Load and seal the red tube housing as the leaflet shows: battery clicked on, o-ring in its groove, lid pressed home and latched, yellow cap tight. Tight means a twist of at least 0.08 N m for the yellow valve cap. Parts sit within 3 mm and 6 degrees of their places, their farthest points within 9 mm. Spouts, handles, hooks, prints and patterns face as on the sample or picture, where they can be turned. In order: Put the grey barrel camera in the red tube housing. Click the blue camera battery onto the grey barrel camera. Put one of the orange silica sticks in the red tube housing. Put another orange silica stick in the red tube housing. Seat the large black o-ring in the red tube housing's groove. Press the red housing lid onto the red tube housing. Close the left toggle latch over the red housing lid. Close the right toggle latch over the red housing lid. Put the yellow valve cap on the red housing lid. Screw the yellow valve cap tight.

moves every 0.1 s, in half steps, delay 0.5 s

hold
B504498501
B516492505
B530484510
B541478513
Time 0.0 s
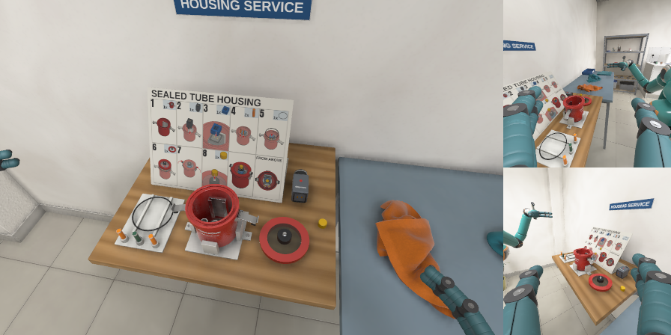C548 R551610273431507572571491570126t500425646i512574647m488574647e554656192 L390591315599508511511507401126t500575645i512426647m488426647e322653276

B545476514
B542477513
B533482510
B518490506
hold
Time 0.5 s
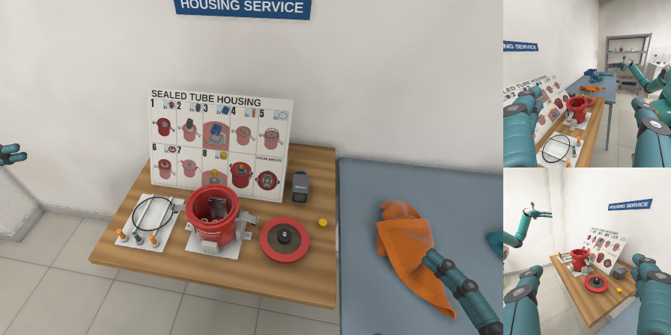C548 R556609282429507570570490571126t500425646i512574647m488574647e559656199 L394591320599507513513507401126t500575645i512426647m488426647e326653279

hold
hold
hold
hold
hold
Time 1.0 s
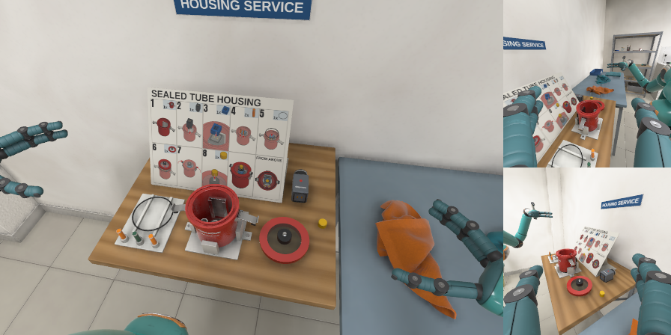C548 R568610302426507567567491574126t500425646i512574647m488574647e574656221 L404591335598508517516507402126t500575645i512426647m488426647e338653291

hold
R498502504490506500500t500504500i500496500m500496500 L500500500489496499500t500496500i500504500m500504500
R496504511479512499500t500512500i500488500m500488500 L504498502476490498500t500488500i500512500m500512500
R491506517472514499500 L508496501463484501500t500488500i500512500m500512500
R488510527469516499500t500510499i500489499m500489499 L512496503452480500500t500490500i500511500m500511500
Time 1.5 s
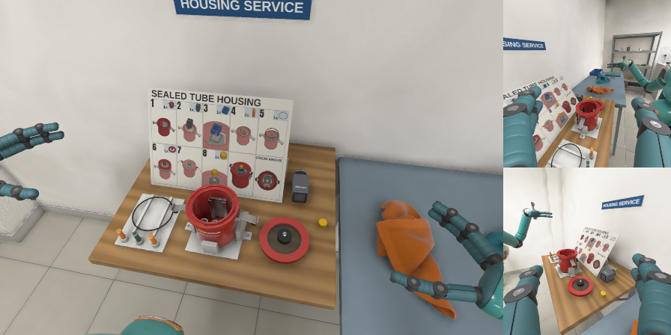C548 R566610301427507568567491574126t500425646i512574647m488574647e574656220 L403591333598508517516507402126t500575645i512426647m488426647e338653291

R483516543469518499500t500507499i500490499m500490499 L518494507448478498500t500493500i500511500m500511500
R479522557469518499500t500506500i500489500m500489500 L523492510445478497500t500494500i500511500m500511500
R476524567467518500500t500506500i500488500m500488500 L530488512443478499500t500494500i500511500m500511500
R474526574467518500500t500506500i500487500m500487500 L534486514443478499500t500494500i500504500m500504500
R473528576467518500500t500507500i500490500m500490500 L537486515445476497500t500493500i500504500m500504500
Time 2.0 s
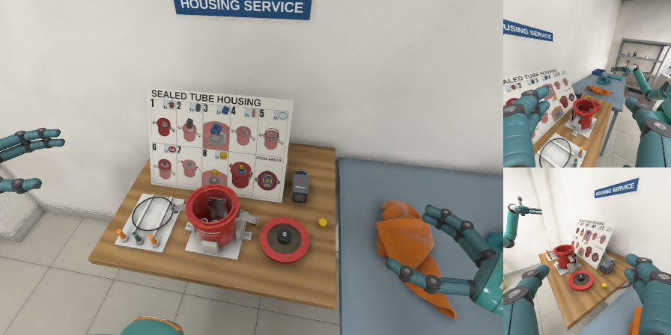C548 R565611304432519571573502569110t500436646i512562647m488562647e576653217 L404591334597512523525487404110t500564646i512437647m488437647e334650288

R473530576469518499500t500508500i500495500m500495500 L538486516445476497500t500492500i500503500m500503500
R472534578469518499500t500509500i500497500m500497500 L538486516445478497500t500495501i500508500m500508500
R471538580467518500500t500509500 L539486518443478499500t500501500i500502500m500502500
R471540583467518500500i500491499m500491499 L540488519443476499500t500499500
R473542582469518499500t500499500i500499500m500499500e505450592 L542488518445476497500t500487499i500509500m500509500e504362492
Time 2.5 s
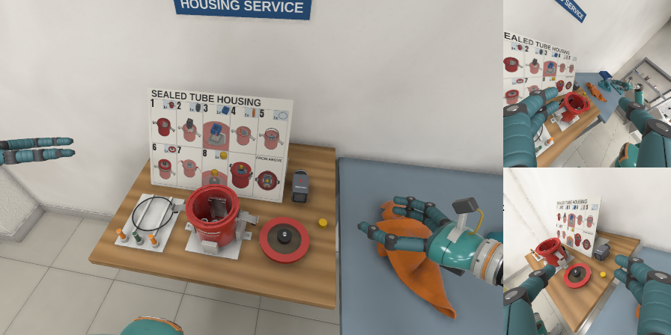C548 R559619323446544572584522550081t500446645i512544646m488544646e585637221 L413588337590527534544438434087t500554646i512450647m488450647e322628286

R474542578470516498500t500504500i500497500m500497500e495476598 L539490515449480496500t500498499i500499500m500499500e514358482
R475540572472516499500t500501500i500503501m500503501e485494598 L537492515453482498500
R475542572472516499500 L533492517453480498500t500505500e550336456
R473546576472516499500 L538494519450478498500e570354469
R473548579469516499500 L543498520445478497500e579386497
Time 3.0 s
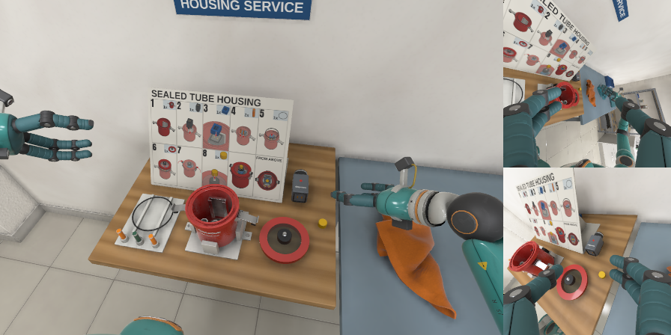C548 R552629342456563564590532530066t500456646i512539646m488539646e590622234 L422586342583543534552417479079t500550646i512454647m488454647e319603288

R473548579469518499500 L543498520445478497500
R474542571470516498500 L540498519445478497500
R477540558473514498500 L536502517446478499500
R484528548479512499500 L533500513450482498500e551478534
R489522534484510499500 L526502510458484497500e533498535
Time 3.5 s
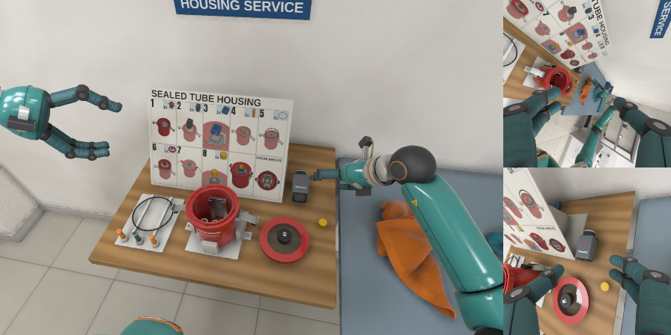C548 R545641362465579550593536508066t500457646i512541647m488541647e585620262 L432585346578557527550418529077t500548646i512454647m488454647e330562280

R493514521492506499500 L519502511468486497500e520506530
L513502507479490499500e514504522
L508500501487496500500e507502512
L503500500
R500502500
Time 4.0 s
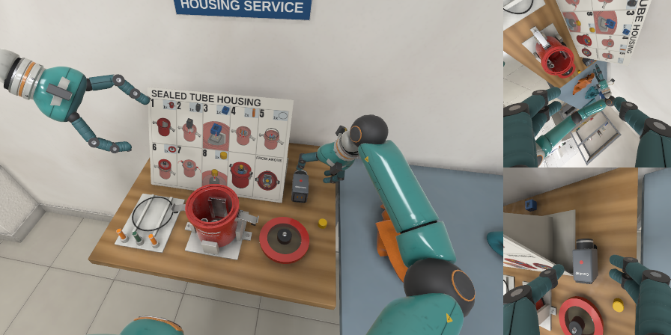C548 R540652377471590533593535486066t500457646i512541647m488541647e570619286 L442585351575565511538444573077t500548646i512454647m488454647e348546286

hold
hold
hold
R494514502500498500500
R486528505
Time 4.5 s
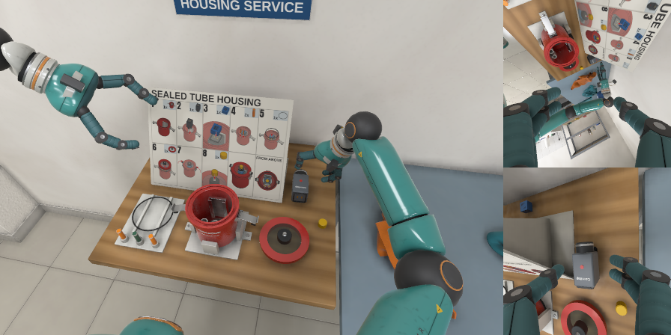C548 R539653379472591531593534484066t500457646i512541647m488541647e567618290 L445586352575566506533455583077t500548646i512454647m488454647e352547291

R482538506498496501500
R482536506
R484532505501498502500
R490528503
R493526501
R496526501
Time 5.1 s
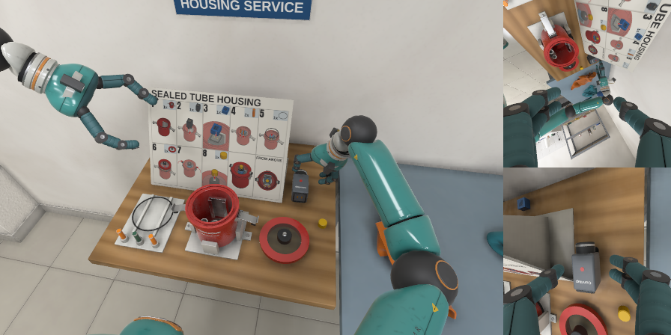C548 R537658380471591530593534485066t500457646i512541647m488541647e566621290 L445586352575566506533455583077t500548646i512454647m488454647e352547291

R497522502
R498518501
hold
hold
hold
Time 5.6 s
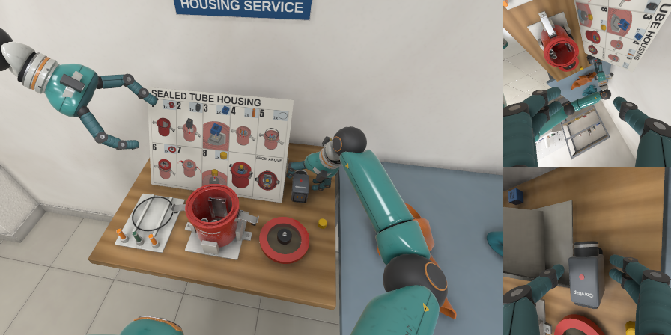C548 R534665381471591530593535486066t500457646i512541647m488541647e565624290 L445586352575566506533455583077t500548646i512454647m488454647e352547291

Rt500505500i500495500m500495500
hold
Rt500505500
Rt500505500i500495500m500495500
Rt500505500i500495500m500495500
Rt500500499i500494500m500494500
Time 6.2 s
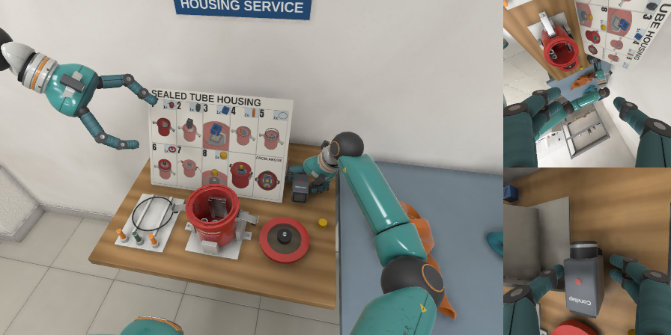C548 R533668381471591531593535487066t500457646i512541647m488541647e564626290 L445586352575566506533455583077t500548646i512454647m488454647e352547291

Rt500498500i500494500m500494500
Ri500494500m500494500
Ri500494499m500499499
R500500500i500494499
Ri500494500
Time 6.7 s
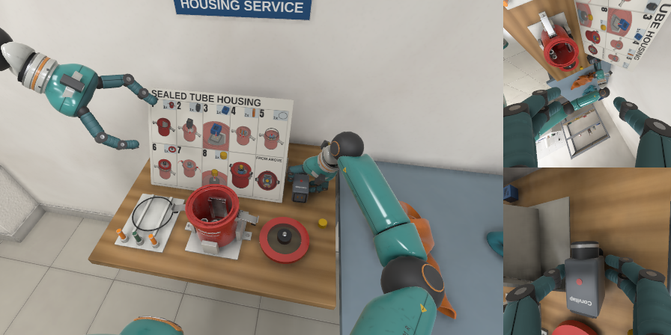C548 R533668381471591531593535487052t500464646i512533647m488533647e564626290 L445586352575566506533455583077t500548646i512454647m488454647e352547291

Rt500506499i500496499m500495499
Rt500518496i500489497m500486497
Rt500528493i500483494m500479495
R494506502500498500500t500528492i500480493m500480494
R484516505500494500500t500527492i500478492m500478493
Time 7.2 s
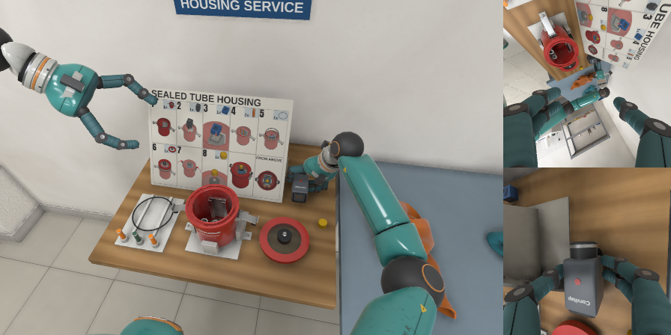C548 R534668381471591531593535487050t500461646i512527647m488530646e564626290 L445586352575566506533455583077t500548646i512454647m488454647e352547291

R481520508
R485520504t500527492m500478494
hold
hold
hold
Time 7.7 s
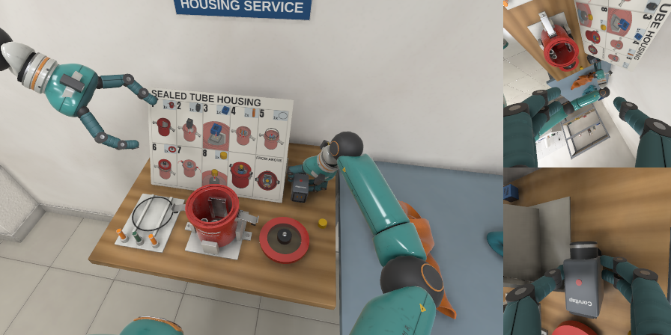C548 R533668381471591531593534488044t500466645i512525646m488527646e564626290 L445586352575566506533455583077t500548646i512454647m488454647e352547291

hold
R497500500
R506478498
R519452495499502506500
R534426491500508510500
R551416481499520516500 L500498497
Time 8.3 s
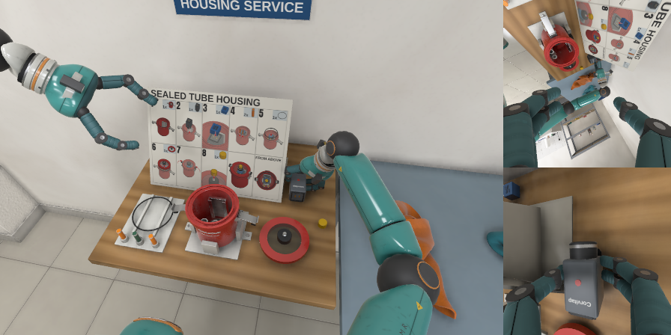C548 R532668382471591531594534489043t500465645i512525646m488527645e563626291 L445586352575566506534455583077t500548646i512454647m488454647e352547291

R557416476499530521500
R531418471498538527500e536490462
R491420469499544531500
R451430470499546531500
R422438472499544531500
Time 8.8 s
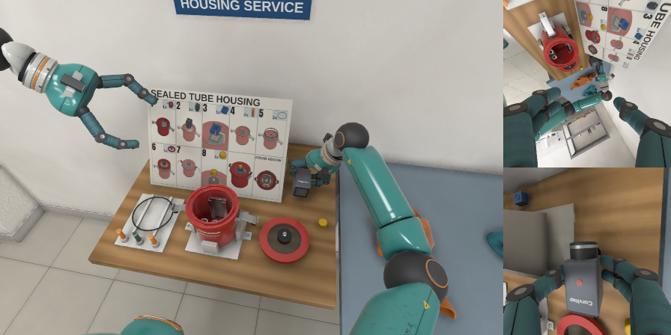C548 R535660381469590530592537486043t500466645i512525646m488527646e566622291 L445586352575566506533455583077t500548646i512454647m488454647e352547291

R407448471497544532500
R405450472497544532500
R405452472499544531500
R405452472499542531500
R402454472498542530500e476508528
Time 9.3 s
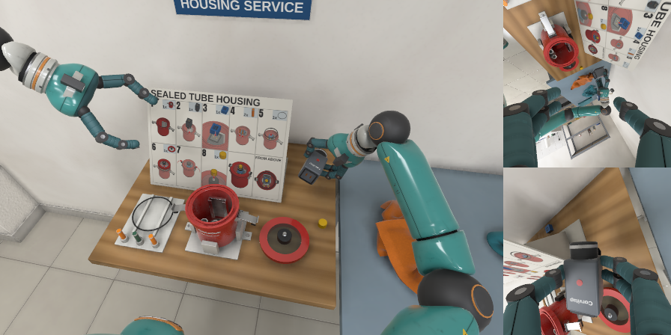C548 R538638374461581543570557456043t500466645i512525646m488527647e575619281 L445586352575566506534455583077t500548646i512454647m488454647e352547291

R401458470498542530500t500526493m500477492 L501502502
R401460470497542532500 L510510503e501506507
R404464471497542532500 L521520501500498500500e502510516
R410468471497544532500 L530528502e507512522
R420472471499544531500 L535530503e514510525
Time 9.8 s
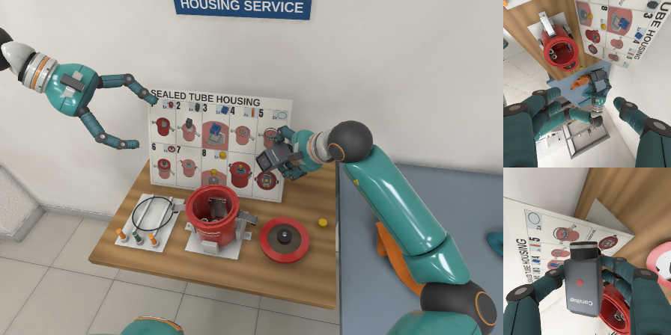C548 R513624367460570559529571436043t500466645i512525646m488527647e575620280 L445586352575566506534455583077t500548646i512454647m488454647e352547291

R435484475498538527500 L536534505e518508524
R451486480498530524500 L532528503e516506521
R466490486499522518500 L526520500e511506517
R479496489499516511500e475488517 L517514499e507506512
R488498494499508506500e490488510 L508508501
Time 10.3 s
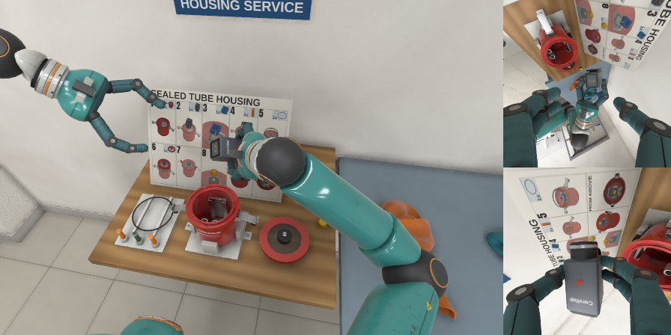C548 R487613359468561573482571432043t500466645i512525646m488527647e562620294 L449589352574566507533455583077t500548646i512454647m488454647e353548294

Re497494502
L500500500
R502498499500500500500
hold
hold
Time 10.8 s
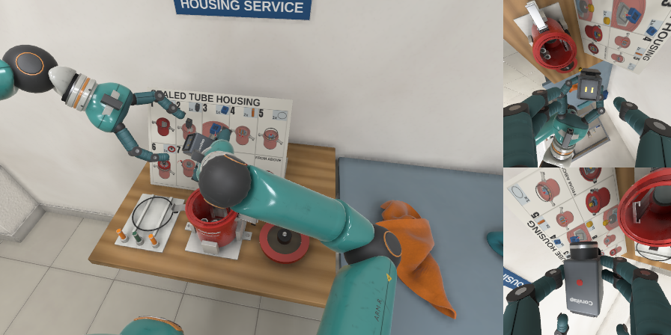C548 R475610354477556579452565441043t500466645i512525646m488527647e549619303 L456596353574566507533455583077t500548646i512454647m488454647e357550299

hold
L511512504503506498500t500495500i500504500m500504500
L522522508506510495500
L526526508505508496500i500504500m500504500
R500500500 L525522506503504498500t500496500i500505500m500505500
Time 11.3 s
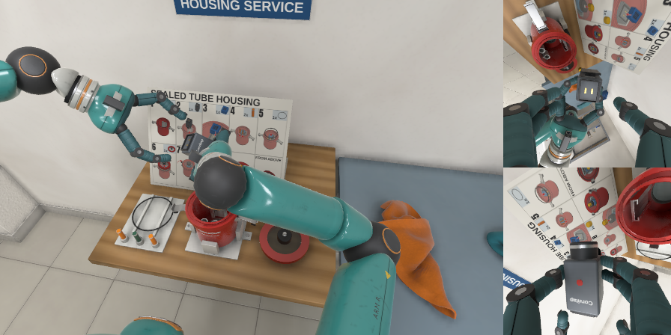C548 R474610354478556580451564441043t500466645i512525646m488527647e549618304 L457596353575566507533455583077t500548646i512454647m488454647e357550300

L522518503t500496500i500505500m500505500e512512519
L517514502t500496500i500505500m500505500e505514516
L508508501t500495500i500505500m500505500
Lt500495500i500505500m500505500
Lt500495500i500505500m500505500
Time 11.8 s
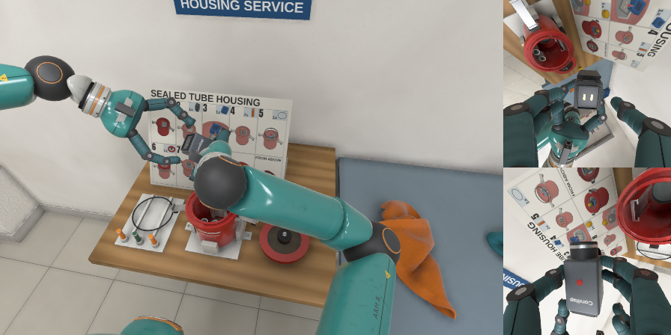C548 R474610354478556580451564441043t500466645i512525646m488527647e549618304 L461601354576564504536452580069t500543646i512457647m488457647e359552303

Lt500495500i500505500m500505500
Rt500525493i500478493m500476491 Lt500495500i500505500m500505500
Lt500494500i500506500m500506500
Lt500494500i500506500m500506500
Lt500494500i500506500m500506500
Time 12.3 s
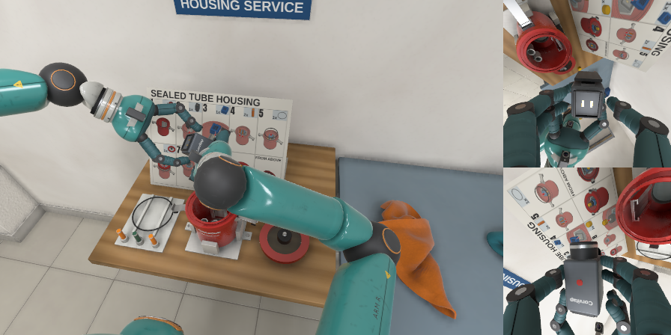C548 R474610354478556580451564441043t500466645i512525646m488527647e549618304 L464603355577564504536451579056t500537646i512464647m488464647e361554306

Lt500496499i500503499m500503499
Lt500487496i500509497m500509497
Rt500519496i500483495m500482494 Lt500479493i500515496m500515496
Rt500507499i500494499m500494499e504490499 Lt500477492i500517495m500518495
R500498497t500499500i500501500m500501500 Lt500477492i500518495m500518495
Rt500498500i500502500m500502500e512480499
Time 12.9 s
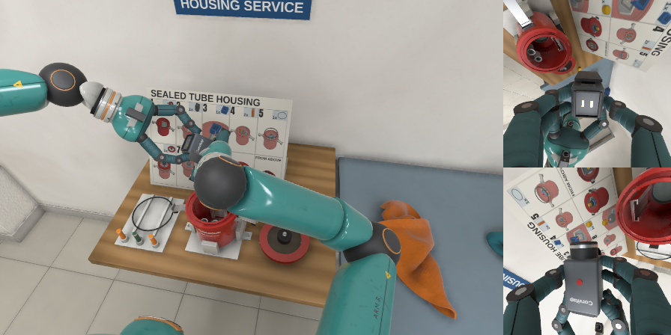C548 R474610354478556580451564441043t500466645i512526647m488527646e549618304 L464603355577564504536451579043t500530646i512471647m488471647e361554306

R501496494t500497500i500503500m500503500
R505488481t500496500i500504500m500503500
R511478466498502501500t500487500i500516499m500514499e512474496
R526472452495508504500t500486500i500514499m500513500e525450490
R540472447491516507500t500491501e537432482 L498498497502500499500
R554494466484530515500t500500501i500505500e544432471 L486496485512496499500
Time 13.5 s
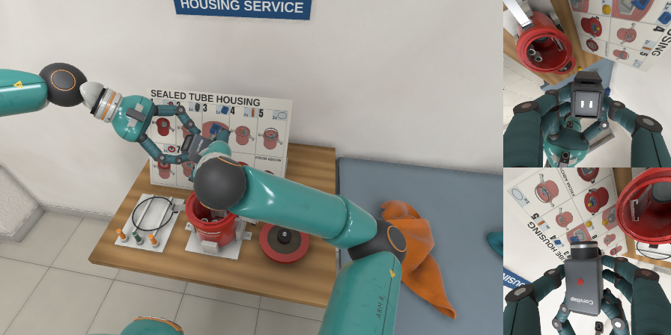C548 R474610354478556580451564441048t500464645i512528647m488530647e550616303 L464603355577564504536451579040t500528645i512471647m488471647e361554306

R564514491478542520500t500505500e547440463 L471490472522492498500
R566528504474548522500e546448462 L453488456532488498500
R566528507477548523500e537462463 L441486444540486497500e421490417
R561526506479544522500e531482471 L436492443539490495500e413514423
R555522506479538519500e526480472 L435496449535496493500e411540437
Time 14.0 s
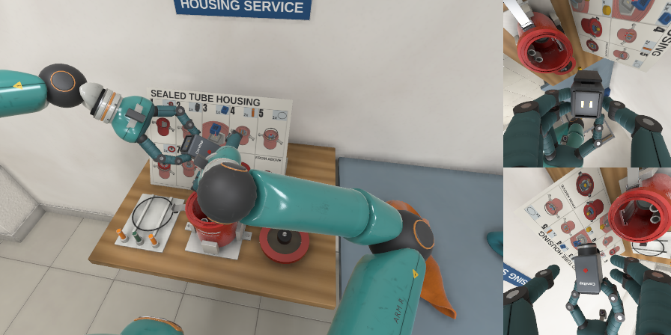C548 R481604343482559579443559443075t500450645i512542646m488543647e556606301 L464603354577564506536450579040t500528645i512471646m488471647e360554306

R552522508481536518500e522488476 L435506459528502494500e407574455
R549518508484534515500e518498481 L439514467522510493500e406618480
R548522506484532515500 L440524475518516494500
R548520506484532515500 L440528481516520495500e427690501
R551522504482534516500 L435536485511524494500e451698490
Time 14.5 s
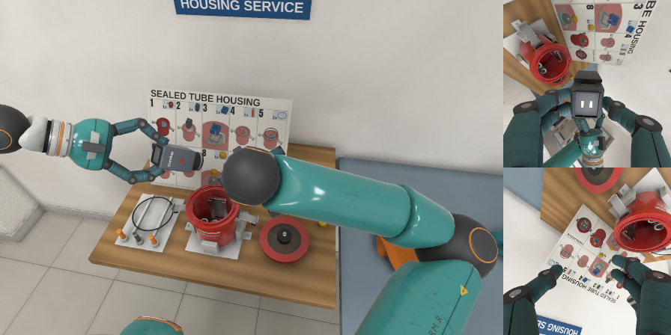C548 R499611344500573568413534464071t500455645i512544647m488543647e567594292 L449600342577555532527426562040t500528645i512471646m488471647e343552289

R557524501482536516500 L431542486508530494500e474690477
R564528498482540519500 L426548486508536494500e497670470
R578534493479546522500 L422554487509542495500
R588538483476546521500 L439548489511546501500
R590542473478544520500 L474536495511544514500
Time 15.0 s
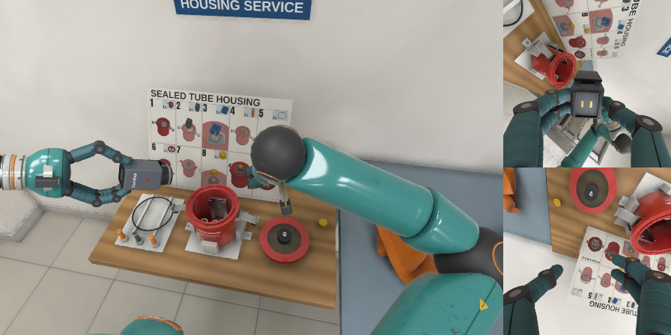C548 R513617345508584554402516489071t500456645i512544647m488543647e572594286 L433605334584544531528415544040t500528645i512471646m488471647e319587283

R584538468482538516500 L509516505511536524500
R570534466487528510500 L534500511509522528500
R557528466491520507500 L545492513506514528500
R549524465491518505500 L548488513506510528500
R543522464492514503500 L548486516508506527500e540452578
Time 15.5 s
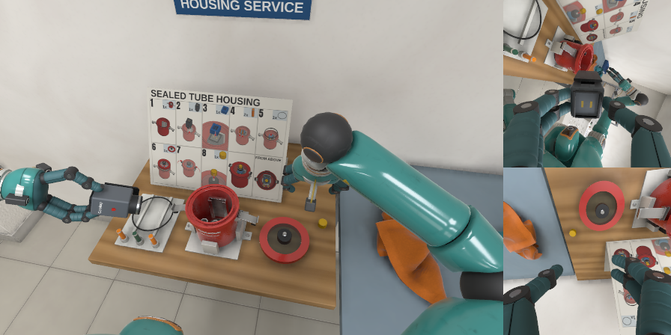C548 R532626342509594533404499527071t500456645i512544647m488543647e579597278 L416618330591540503538411525040t500528645i512471646m488471647e318628278

R540522464496510501500 L548486516507506525500e552488584
R539522462497508502500 L550486512506506524500e565498587
R541520458497508502500 L555484513508508527500
R549526449496508501500 L565486515509508531500
R554530443496508501500 L573484516510510535500
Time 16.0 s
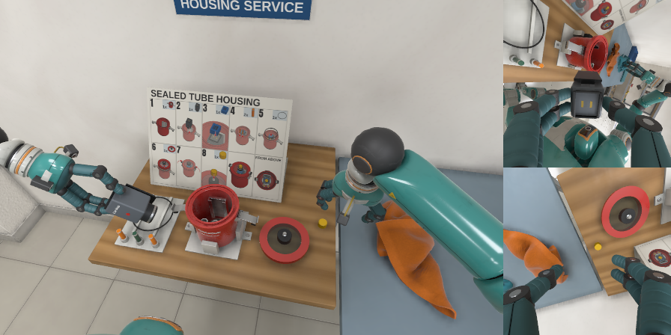C548 R549634333507598521413496549071t500456645i512544647m488543647e586598263 L426619333577563491564423510040t500528645i512471646m488471647e323610296

R560532433496510501500 L583484519511510540500
R565536427494510499500 L592488520512512544500
R566536426494510499500 L594494520513512546500e655434557
R563534431496510501500 L593502519514512545500e646418531
R555530440497510500500 L582506517513512540500e626414509
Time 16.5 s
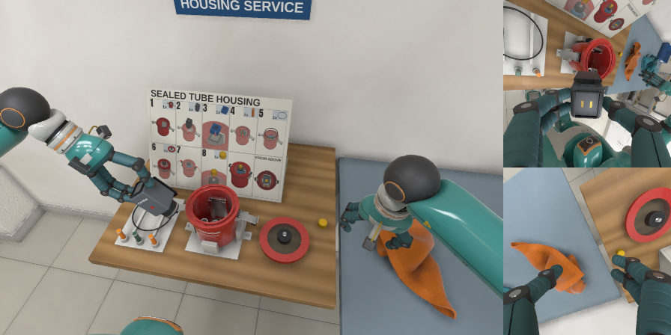C548 R561641321507598517417497556071t500456645i512544647m488543647e590593246 L440617337557582490582443500040t500528645i512471646m488471647e342605320

R545524450497508500500 L568506516511510534500e609422494
R532518463 L551506514507508525500e583446489
R522512476498504501500 L536506510505504516500e558468490
R510506487 L518502504503502508500e531484494
L506498501e509496498
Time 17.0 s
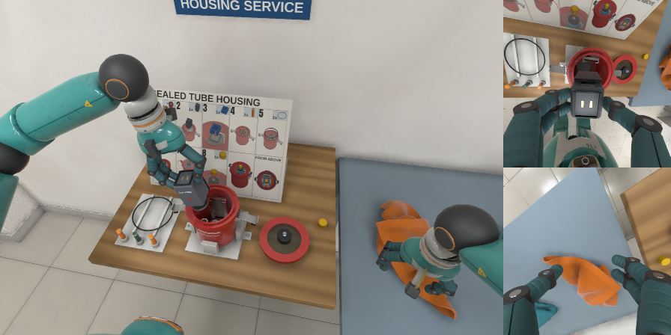C548 R580651300509599512423499564071t500456645i512544647m488543647e583569223 L465617344514599496598485484040t500528645i512471647m488471647e388585338

Le500498500
R500500500
hold
hold
hold
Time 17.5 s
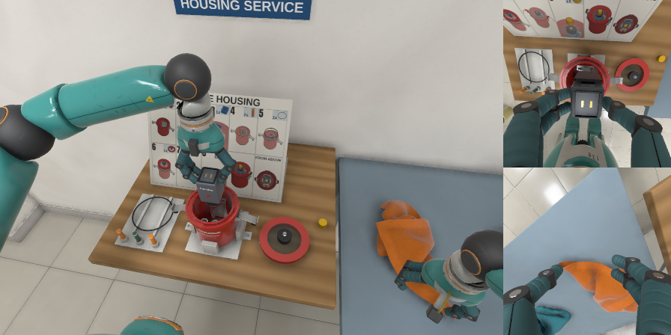C548 R585654294509599510425500567071t500456645i512544647m488543647e581565220 L473618346500600500598500480040t500528645i512471647m488471647e401576336

L494516499
L490532500501498502500
L493544501
L498544501
L500538500
L502526499
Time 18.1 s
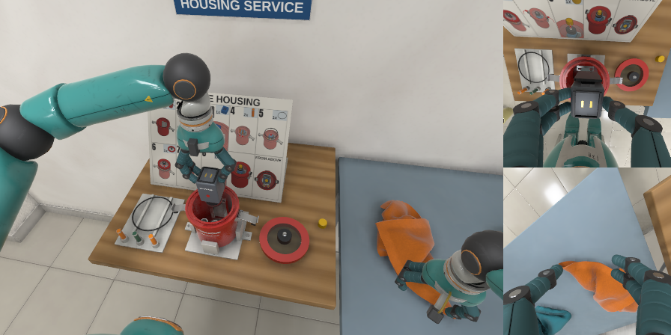C548 R585654294509599510425500567071t500456645i512544647m488543647e580565220 L473618346500600500598500480040t500528645i512471647m488471647e401576336

L500514500
hold
hold
hold
hold
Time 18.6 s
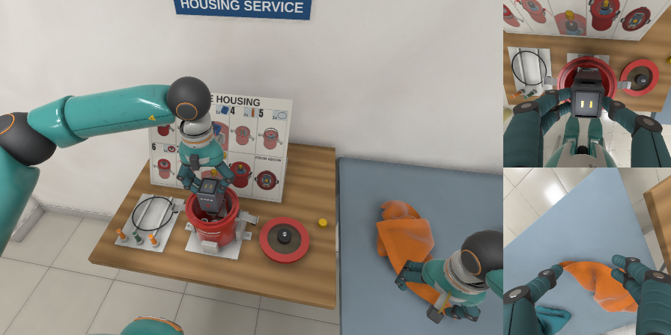C548 R585654294509599510425500567071t500456645i512544647m488543647e580565220 L472629346499600500598501481040t500528645i512471647m488471647e399582337

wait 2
L499504498
L500510497498500501500
L499516498
L500518500
L500526500
L500532500
L500536500
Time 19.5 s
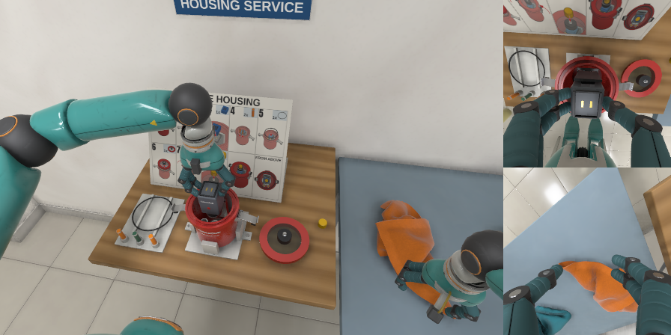C548 R585654294509599510425500567071t500456645i512544647m488543647e580565220 L472631346500600500598501481040t500528645i512471647m488471647e399583337

L500534500
L500530500
L500522500
L500514500
hold
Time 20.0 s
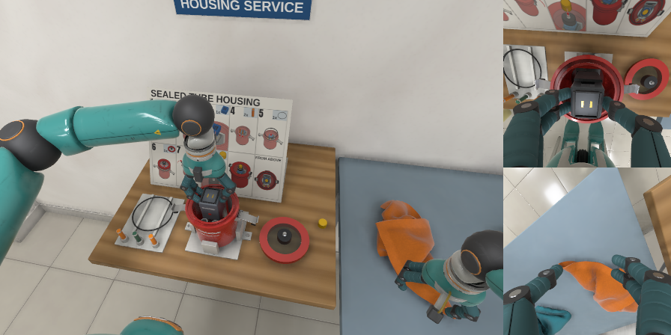C548 R585654294509599510425500567071t500456645i512544647m488543647e580565220 L471637346499600500598501481040t500528645i512471647m488471647e399586338

hold
hold
L500500500t500489497i500509498m500510498
L500502500t500499500i500501500m500501500
Lt500502500i500498500m500498500
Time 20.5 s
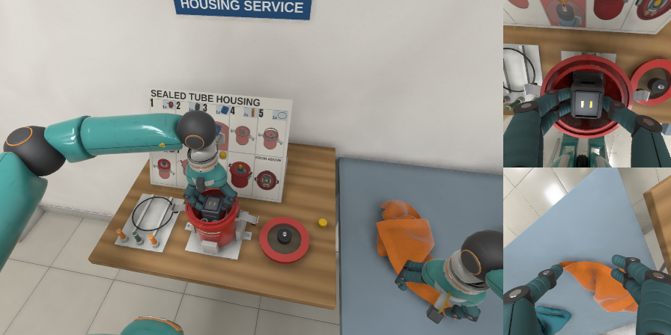C548 R585654294509599510425500567071t500456645i512544647m488543647e580565220 L472645346499600500598501481040t500528645i512471647m488471647e398590339

Lt500502500i500497500m500497500
Lt500503500i500496500m500496500
L500498500t500504500
L500488500
L500476500
L500468500
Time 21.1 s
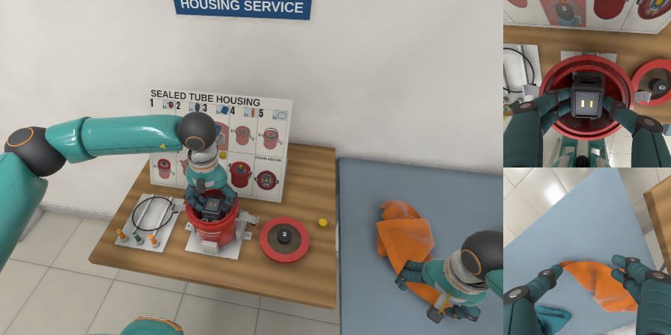C548 R585654294509599510425500567071t500456645i512544647m488543647e580565220 L472645346499600500598501481045t500531646i512470647m488470647e398591339

L499468498
L499472498
L500480500
hold
hold
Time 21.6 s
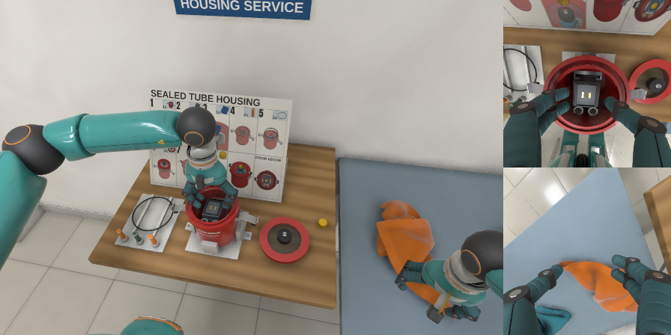C548 R585654294509599510425500567071t500456645i512544647m488543647e580565220 L472641346499600500598501481051t500535646i512467647m488466647e399588338

L500500500
hold
R500498500 L500498500
R500484500502500499500e494480499 L500482500502500499500e498486494
R501462502504500499500e495462494 L500458497503500498500e498470484
